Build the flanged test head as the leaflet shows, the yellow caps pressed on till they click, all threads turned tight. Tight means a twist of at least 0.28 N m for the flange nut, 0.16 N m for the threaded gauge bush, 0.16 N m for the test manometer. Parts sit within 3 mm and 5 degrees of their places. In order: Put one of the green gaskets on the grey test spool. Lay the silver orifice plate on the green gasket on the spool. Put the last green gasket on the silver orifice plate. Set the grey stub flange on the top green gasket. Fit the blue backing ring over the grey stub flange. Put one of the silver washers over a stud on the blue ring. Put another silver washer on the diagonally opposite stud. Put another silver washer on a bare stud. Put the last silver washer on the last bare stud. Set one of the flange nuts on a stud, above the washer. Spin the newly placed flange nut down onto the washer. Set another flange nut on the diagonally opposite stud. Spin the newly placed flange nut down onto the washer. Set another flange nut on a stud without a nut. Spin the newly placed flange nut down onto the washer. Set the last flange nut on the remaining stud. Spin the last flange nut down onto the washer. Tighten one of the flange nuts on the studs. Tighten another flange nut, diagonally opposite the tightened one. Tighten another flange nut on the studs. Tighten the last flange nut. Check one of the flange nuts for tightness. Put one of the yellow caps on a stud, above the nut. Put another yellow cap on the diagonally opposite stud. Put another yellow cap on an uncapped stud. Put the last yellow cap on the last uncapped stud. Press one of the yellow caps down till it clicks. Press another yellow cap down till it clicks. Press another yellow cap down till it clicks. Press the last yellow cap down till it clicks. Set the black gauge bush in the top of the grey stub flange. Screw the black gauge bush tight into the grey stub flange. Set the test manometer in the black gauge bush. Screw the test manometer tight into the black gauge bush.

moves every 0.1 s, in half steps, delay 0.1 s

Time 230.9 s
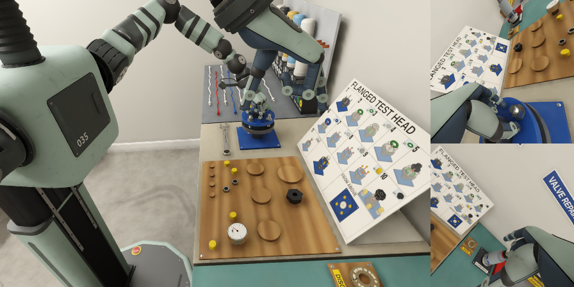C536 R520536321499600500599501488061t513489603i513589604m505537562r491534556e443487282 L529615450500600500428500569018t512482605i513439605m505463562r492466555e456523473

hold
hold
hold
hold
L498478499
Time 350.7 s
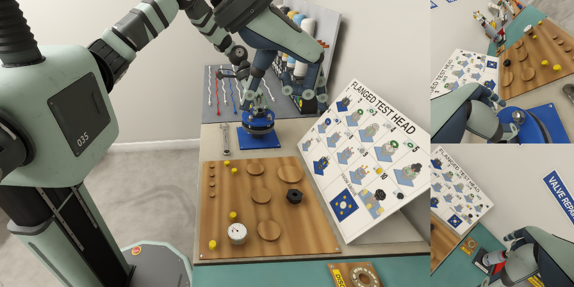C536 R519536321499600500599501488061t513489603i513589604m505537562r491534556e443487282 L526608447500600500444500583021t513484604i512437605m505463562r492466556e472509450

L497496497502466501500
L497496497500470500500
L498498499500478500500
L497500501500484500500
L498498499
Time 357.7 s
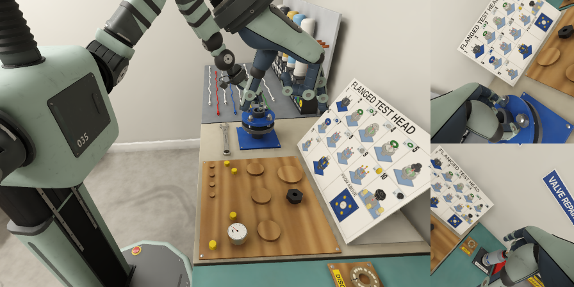C536 R519536321499600500599501488061t513489603i513589604m505537562r491534556e443487282 L528605446500600500400500507021t513484604i513437605m505464562r492466556e469497438

L514496497500460500500
L513496499500460500500
L513496499500462500500
L513498499500462500500
L513500499502460501500
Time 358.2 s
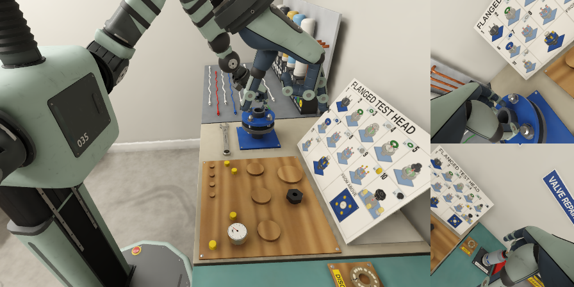C536 R519536321499600500599501488061t513489603i513589604m505537562r491534556e443487282 L532605446500600500404500471021t513484604i513437605m505464562r492466556e472496428

L513502499502460501500
L514500497500460500500
L514500497500460500500
L515500500501460498500
L513502499501462498500
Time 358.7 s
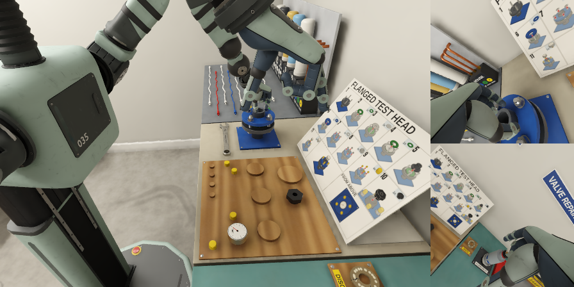C536 R519536321499600500599501488061t513489603i513589604m505537562r491534556e443487282 L536605446500600500421500438021t513484604i513437605m505464562r492466556e477500418

L513502499500462500500
L513504499500460500500
L513504499500460500500
L513502499500462500500
L513502499500464500500
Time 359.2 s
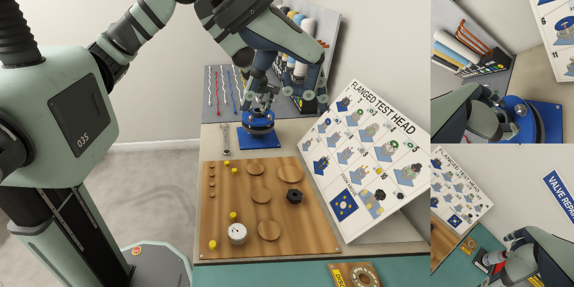C536 R519536321499600500599501488061t513489603i513589604m505537562r491534556e443487282 L541606446500600500448500414021t513484604i513437605m505464562r492466556e482506412

L511502500500468500500
L506502500500476500500
L503500499500486500500
hold
hold
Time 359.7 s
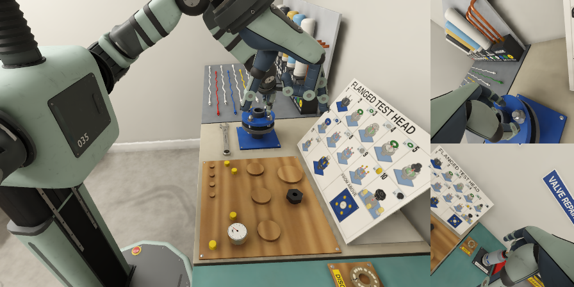C536 R519536321499600500599501488061t513489603i513589604m505537562r491534556e443487282 L543607446500600500469500405021t513484604i513437605m505464562r492466556e485510410

hold
hold
hold
L500498504
hold
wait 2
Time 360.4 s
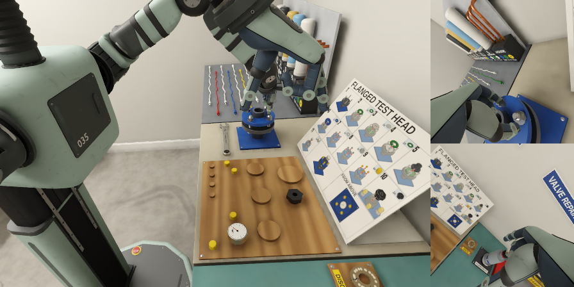C536 R519536321499600500599501488061t513489603i513589604m505537562r491534556e443487282 L543607447500600500469500405021t513484604i513437605m505464562r492466556e485510410

L498506499501506498500
L496516499501512498500
L496522500500514500500
L497522501500514500500
L498522499500510500500
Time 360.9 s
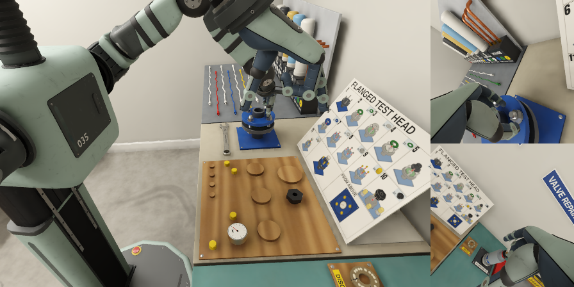C536 R519536320499600500599501488061t513489603i513589604m505537562r491534556e443487282 L543611447500600500461500408021t513484604i513437605m505464562r492466556e485511411

L496522499
L498514499
hold
hold
Lt500498500i500501500
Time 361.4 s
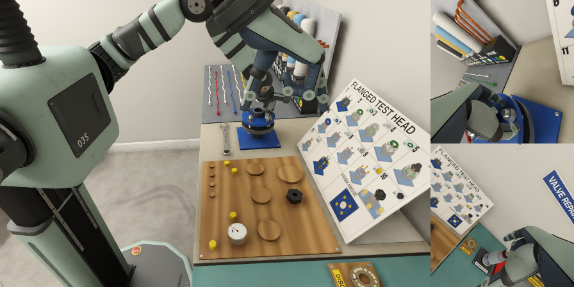C536 R519536321499600500599501488061t513489603i513589604m505537562r491534556e443487282 L543615447500600500458500409021t513484604i513437605m505464562r492466556e487514411

Lt500495500i500504500
hold
Lt500495500i500504500
Lt500496500i500504500
Lt500496500
Lt500496500i500504500
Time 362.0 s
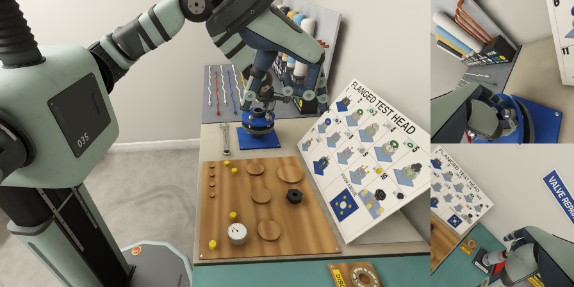C536 R519536321499600500599501488061t513489603i513589604m505537562r491534556e443487282 L543615447500600500458500409011t513477605i513443605m505464562r492466556e486513411

Lt500496500i500504500
Lt500496500
Lt500501500i500504500
Lt500494498i500505499
Lt502480492i503518493m500500498r500500498
Lt504467484i506529485m500500497
Lt504465481i506532482r500500497
L497498501500504500500m500500497
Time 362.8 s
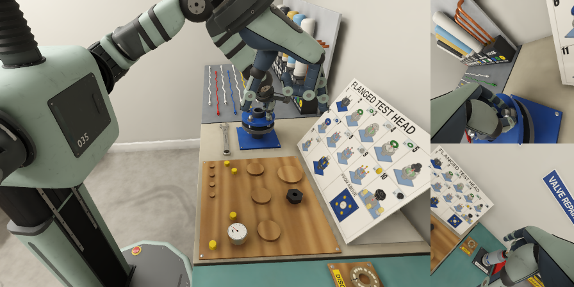C536 R519536321499600500599501488061t513489603i513589604m505537562r491534556e443487282 L543615447500600500458500409005t513473604i513448605m505463560r492466554e487514411

L497498501500520500500t504466482m500500497r500500498
L497498501500536500500i506531482r500500498
L497498501500546500500m500500497r500500498
L499498502500548500500
L500498500500548500500m500500497r500500498
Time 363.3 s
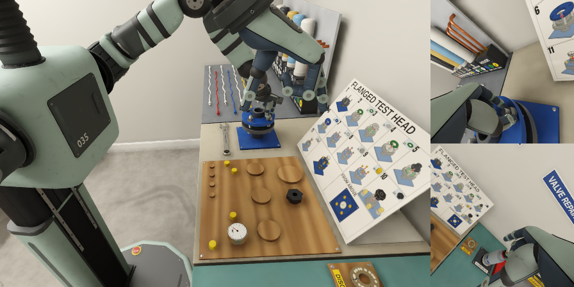C536 R519536321499600500599501488061t513489603i513589604m505537562r491534556e443487282 L543615447500600500435500424004t517472604i513448605m506463556r492466551e485510415

L500498500501544498500
L501498498499528497500t497467482r500500498
Lt495467482i507531482m500499499r500499498
hold
Lt493468483i506532482m500499499
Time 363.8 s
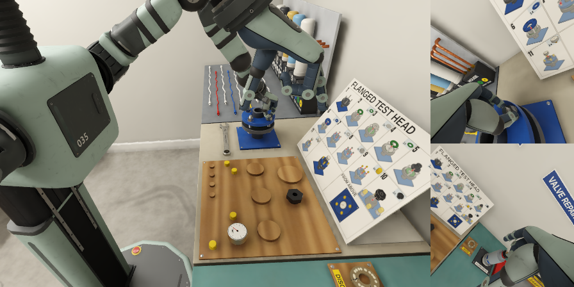C536 R519536321499600500599501488061t513489603i513589604m505537562r491534556e443487282 L543615447500600500419500442003t521471604i513448604m506463554r492466548e483509419

hold
L501498496500498500500t495476489i504524489r500499499
L501498496500484500500t498493498i501507498r500499500
L501498496500474500500t501500500i499500500r500501500
L501498496500480500500t501500500i499499500r500501501
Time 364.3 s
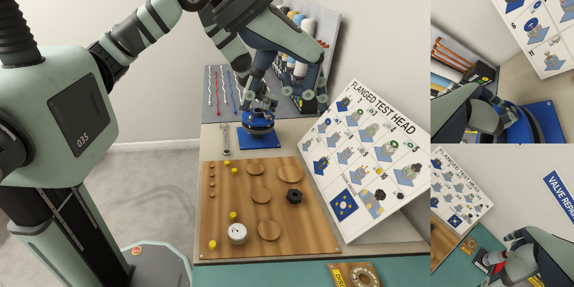C536 R519536321499600500599501488061t513489603i513589604m505537562r491534556e443487282 L543615447500600500423500436005t520473604i513447605m506462553r492464547e484509417

Lt501500500
Lt500500499i500499499
Lt500502499i500497499
Lt497509500i500492500m500501503r500500502
Lt494512500i500490501m500500505r500501505
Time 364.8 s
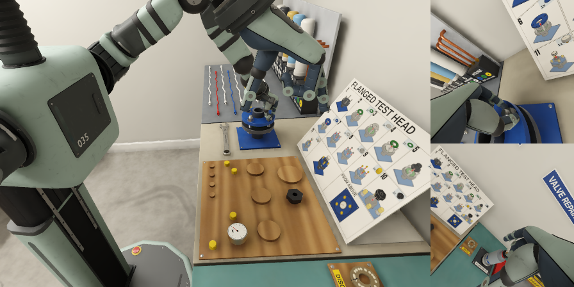C536 R519536321499600500599501488061t513489603i513589604m505537562r491534556e443487282 L543615447500600500427500432009t521475604i513444604m506462553r492466548e484509416

Lt494509501i500493501m500500506
Lt495504500i500498500m500500505r500500505
L498492499i500501500m500500504
L498474499t498500500m500501503
L494456493500502500500
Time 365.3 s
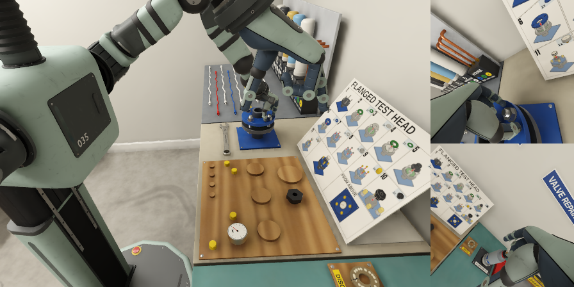C536 R519536321499600500599501488061t513489603i513589604m505537562r491534556e443487282 L543614447500600500427500432022t514485604i513437605m506463560r492466555e483508416

L484442474500512500500
L473440450500522500500m500500501r500500501
L463462425500528500500t500499500
L457490409500532500500
L453510402500532500500
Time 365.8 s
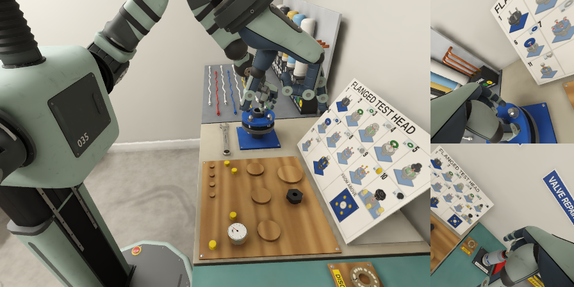C536 R519536321500600500599501488061t513489603i513589604m505537562r491534556e443487282 L536602432500600500415500448022t513485604i513437605m506464562r492466556e474496411

L455518402500532500500
L454522404500532500500
L454526406500532500500
L454528406500532500500
L455530407499532502500
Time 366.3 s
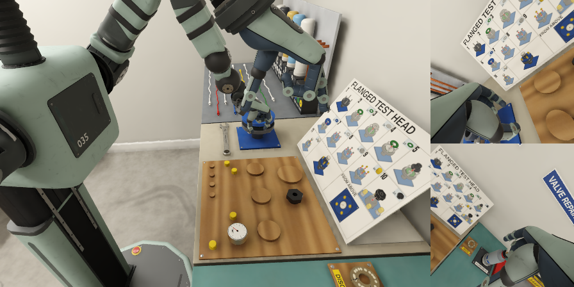C536 R519536320499600500599501488061t513489603i513589604m505537562r491534556e443487282 L526608408500600501404501472021t513484604i513437605m506463562r492466556e472496398

L455534407497532501500
L455536407498532499500e511524472
L455536409500530500500e520528488
L457536409500530500500e525532491
L458536410500532500500e527538487
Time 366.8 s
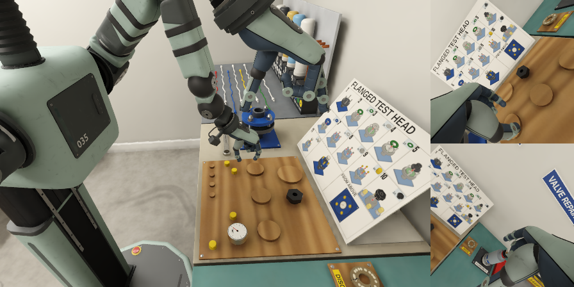C536 R519536320499600500599501488061t513489603i513589604m505537562r491534556e443487282 L514617383500600501400500501021t513484604i513437605m506463562r492466556e475502391

L458538412500532500500e529544488
L459538415500530500500e527548487
L462534422498528499500e525548491
L472526441498522499500e519538495
L480516464500514500500e515526500
